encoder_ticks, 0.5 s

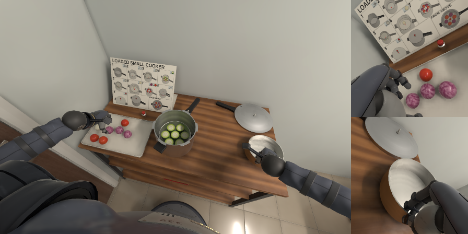R joints 40 57 -82 109 12 -71 103, 463 -304 51, 1 -1 -100, 86 -50 1, 0, tips 15 43 124, 24 53 125, 6 53 125, -10 40 60, -21 39 54. L joints -31 64 10 116 33 -51 45, 411 453 132, 0 0 -100, -96 -26 0, 33, tips 15 -14 124, 15 -79 126, 6 -44 74, -10 -41 65, -22 -39 60. Torso joints 823. Base. Camera 122 20 727, 58 16 -80, 26 -96 0
2506,2697,1113,3283,2182,1241,3215,0,15,43,124,24,53,125,6,53,125,-10,40,60,-21,39,54,1694,2772,2161,3364,2426,1468,2564,33,15,-14,124,15,-79,126,6,-44,74,-10,-41,65,-22,-39,60,823,0,0,2048

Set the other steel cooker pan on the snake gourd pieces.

2481,2709,1108,3367,2025,1141,3276,0,24,92,86,17,28,111,4,27,107,-11,41,57,-21,41,51,1694,2771,2162,3364,2426,1468,2564,33,15,-14,124,15,-79,126,6,-44,73,-10,-41,66,-21,-39,59,824,0,0,2048
